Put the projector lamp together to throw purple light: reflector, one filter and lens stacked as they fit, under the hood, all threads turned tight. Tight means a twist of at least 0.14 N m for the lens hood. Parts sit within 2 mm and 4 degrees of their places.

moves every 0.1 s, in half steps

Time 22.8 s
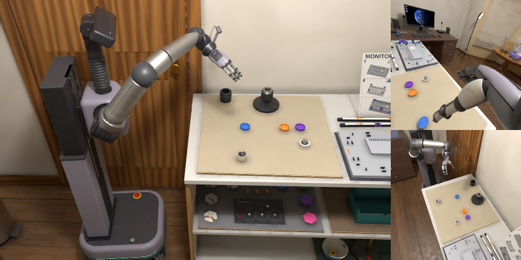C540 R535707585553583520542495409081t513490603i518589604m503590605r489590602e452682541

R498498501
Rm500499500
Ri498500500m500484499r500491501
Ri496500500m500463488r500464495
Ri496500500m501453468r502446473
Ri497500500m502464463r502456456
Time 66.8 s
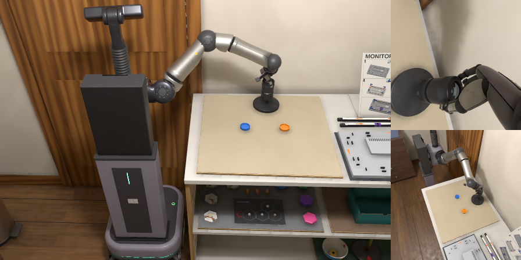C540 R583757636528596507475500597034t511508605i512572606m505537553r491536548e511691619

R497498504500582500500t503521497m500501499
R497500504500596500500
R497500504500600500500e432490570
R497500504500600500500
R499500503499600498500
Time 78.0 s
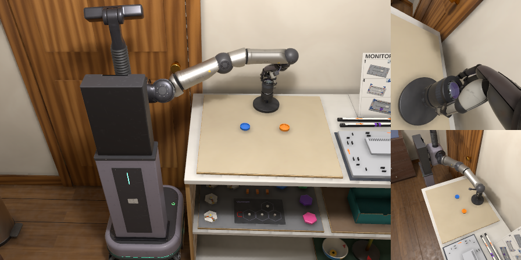C540 R583758636500600500437500578046t513499605i513579606m505537562r491534555e527714612

R496500502500510500500t500511500i500490500
R496500502500522500500t500510500i500490500
R496500502500538500500t500499500i500502500e476454514
R496498502500568500500t500504500i500497500m500500499r500500499
R498498501500598500500t501510500i500492500m500500497r500500497e441414534
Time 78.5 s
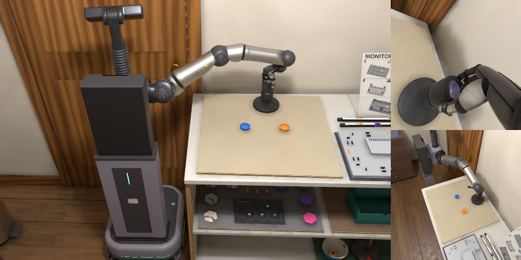C540 R583758636500600500456500590038t512504605i513572606m505537562r491534555e523706614

R498496501500618500500t502514500i501488500
R497496499499626498500t502513500m500500497
R498498501499628498500t502515499i501487498m500500497r500500498e418440564
R497498499499628498500i501487498r500500498
R497498499500628500500m500500497r500500498e420484590
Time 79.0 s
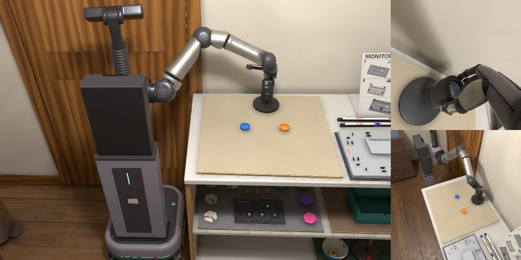C540 R583758636500600500553500585035t511506605i513571605m505537557r492534551e506690625

R497496499500628500500r500500498
R498496501499628498500
R498496501499620498500t502513499i501485499m500500498r500501498e434558609
R498496501499584498500
hold
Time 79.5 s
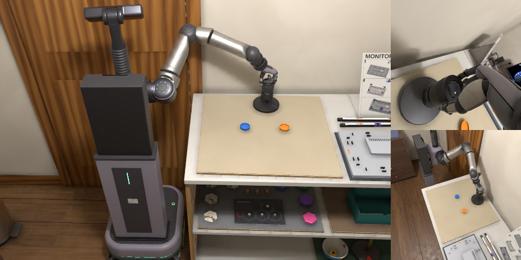C540 R583758636500600500598500518035t511507605i513571605m505537554r491535548e491696646

R498496501m500501498r500501499
hold
hold
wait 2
R496496502500498500500t501507500i500493500
R496494502500492500500t500501500i501500500
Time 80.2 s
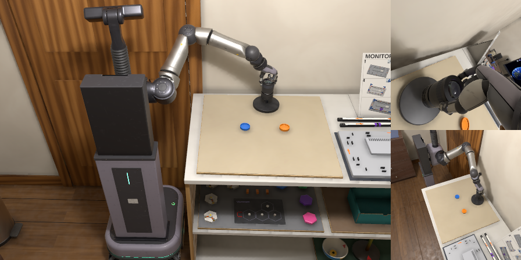C540 R583758636500600499599500516036t511506605i513572605m505538552r491535548e490698648

R496494502500480500500t500498500i500501500
R497494499500464500500t500497500i500502500
R497496499500434500500t500496500i500503500e535458437
R497498499500404500500t500495500i500506500m500499502r500499502
R497498499502382499500t501496500m500500505r500499504e572470399
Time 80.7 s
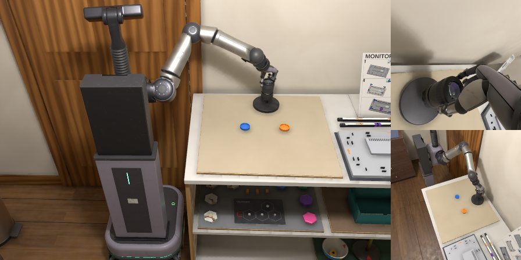C540 R583757636500600499582501557044t511501605i513577606m505537553r491535549e495691638

R497500499502374499500m500500506r500499505
R497498499502372499500m500500505r500499505
R498498501500372500500t501500500m500500504r500500504e585538424
R497498499500372500500m500499504
R497500499500376500500
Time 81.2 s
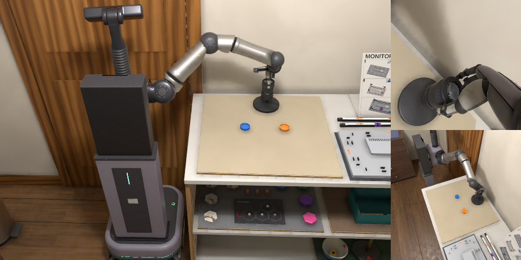C540 R583757637500600500499500600046t513500605i513579605m505537561r492534555e513694620

R496500497500384500500r500500501
R497498499500394500500
R497498499500416500500
R497498499501448502500
hold
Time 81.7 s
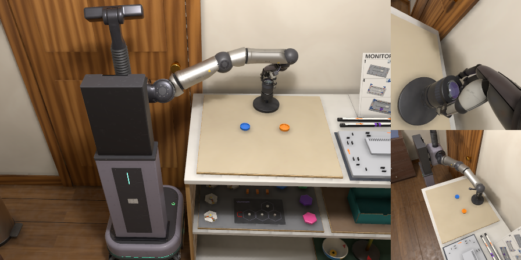C540 R583758636500600500439500580046t513500605i513579605m505536562r492534556e527713612

hold
hold
R496498500
hold
hold
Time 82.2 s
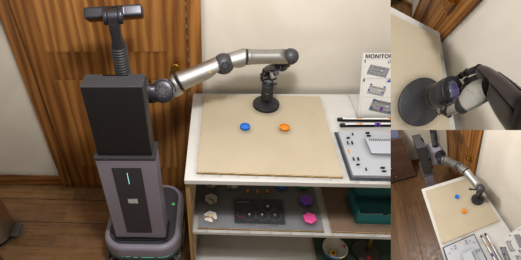C540 R583758636500600500437500578046t513500605i513579605m505536562r492534556e527715611

hold
hold
hold
R496498500
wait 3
R496500500500506500500t500507500i500493500
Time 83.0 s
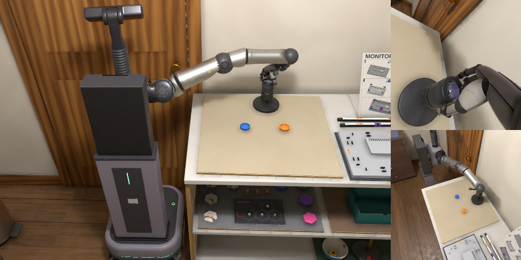C540 R583758636500600500438500578045t513500605i513579605m505536562r492534556e527714611

R496500500500512500500t500511500i500489500
R496500502501524497500t500511500i500489500e485466514
R498498501501538497500t500501500i500501500
R496498502499568498500t501505500i500498500m500500499r500500498
R496498502500596500500t501511500i500491500m500500497
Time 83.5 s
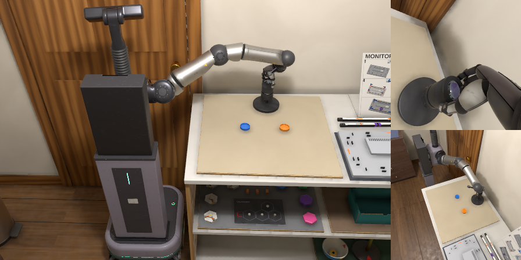C540 R583758636500600500463500593037t511504604i513571606m505536562r492534555e522705614

R498498501500616500500t502514500i501489500r500500497e429414541
R497498499500626500500t502517499i501487499m500500497
R498498501500628500500i501487499m500500497r500500498
R497498499500628500500r500500498e419460575
R497498499500628500500i501486498m500500497r500500498
